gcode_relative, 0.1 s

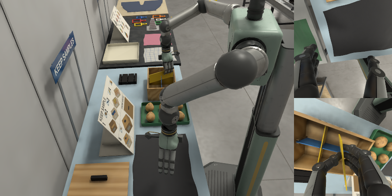R 488 -347 164, -6 11 -99, -59 80 12, 0, tips 0 -10 144, 23 5 146, 0 6 146, -23 6 146. L 348 438 230, 0 0 -100, 0 -100 0, 126, tips 0 76 145, 23 -74 147, 0 -74 147, -23 -74 147. Base. Camera 241 1103 1052, 22 -77 -60, -97 -23 -5

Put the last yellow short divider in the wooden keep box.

T1 G91 G1 X-0.6 Y2.1 Z-4.8 A0.0 B-0.4 C-2.5 S0.0
